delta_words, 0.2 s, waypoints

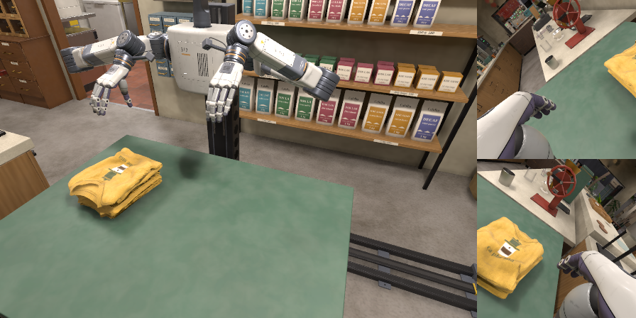R -417 388 853, -8 98 -16, -45 -18 -88, 96, tips 15 -12 122, 21 106 124, 4 107 126, -12 107 122, -28 104 102. L -55 340 720, -5 99 -13, 37 14 92, 96, tips 15 12 123, 21 -106 124, 4 -107 125, -13 -107 121, -28 -104 103. Base. Camera 592, 0 58 82, 100 0 0

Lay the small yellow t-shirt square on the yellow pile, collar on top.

done
